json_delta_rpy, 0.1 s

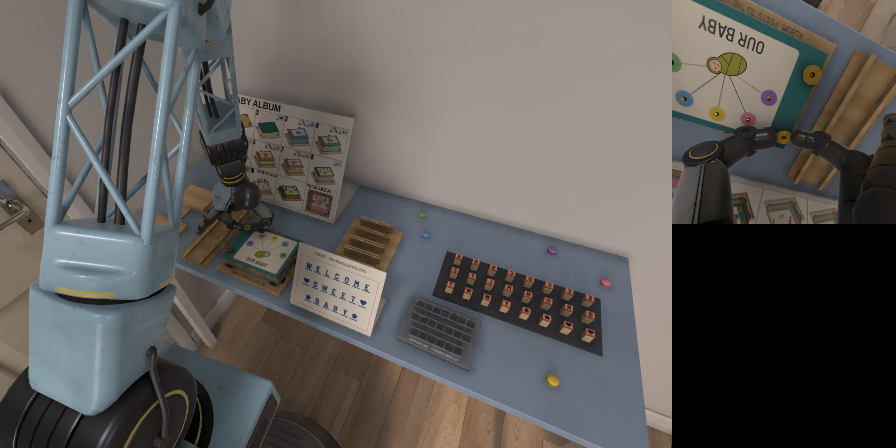R 562 197 846, -2 3 -100, -23 97 3, 15, tips 0 -21 158, 30 124 157, 0 18 160, -30 124 158. Base. Camera 51 -281 1540, 63 26 -73, 34 -94 -4

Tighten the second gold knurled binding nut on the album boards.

{"arm": {"position": {"x": 0.2, "y": 0.4, "z": -0.4}, "rotation": {"roll": -0.2, "pitch": -0.1, "yaw": -12.0}, "grip": 0.00, "thumb": {"thumb_x": 0.0, "thumb_y": 1.6, "thumb_z": -1.0}, "index": {"index_x": 0.0, "index_y": -1.4, "index_z": 1.0}, "middle": {"middle_x": 0.0, "middle_y": -2.5, "middle_z": -1.4}, "ring": {"ring_x": 0.0, "ring_y": -2.5, "ring_z": 2.0}}}
